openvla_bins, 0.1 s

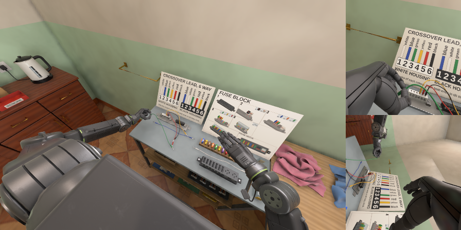R 234 130 486, 11 -18 98, -70 -71 -5, 81, tips 13 -10 103, 18 89 104, 3 90 105, -11 90 102, -24 88 86. L -142 1 767, 83 22 51, 9 85 -52, 0, tips 15 -32 90, 16 -44 91, 6 -37 56, -9 -35 49, -18 -34 45. Base. Head 29 50. Camera 700, 0 -64 -77

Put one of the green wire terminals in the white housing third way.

128 128 128 128 128 128 255 128 128 128 128 128 128 128 128 128 128 128 128 128 128 128 133 123 132 124 131 107 0 128 128 128 128 129 127 128 128 128 128 127 127 128 128 128 128 128 128 128 128
